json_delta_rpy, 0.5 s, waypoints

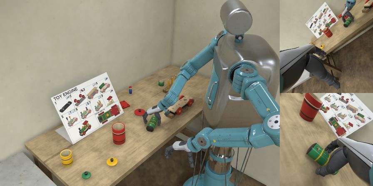R 440 -75 27, 0 0 -100, 98 -22 0, 70, tips 15 4 124, 21 89 126, 4 89 125. L 285 375 175, 1 0 -100, -89 45 -1, 96, tips 15 12 123, 21 -106 124, 4 -106 125. Base. Camera 368 1275 1092, 9 -84 -53, -99 -10 -1

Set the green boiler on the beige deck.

{"right": {"position": {"x": 0.0, "y": -0.1, "z": 0.2}, "grip": 0.58, "thumb": {"thumb_x": 0.1, "thumb_y": 7.3, "thumb_z": 0.0}, "index": {"index_x": 0.0, "index_y": -7.0, "index_z": 0.0}, "middle": {"middle_x": 0.0, "middle_y": -8.7, "middle_z": 0.0}}, "base": {"forward": 0.0, "left": -0.2, "turn_left": 0.0}}
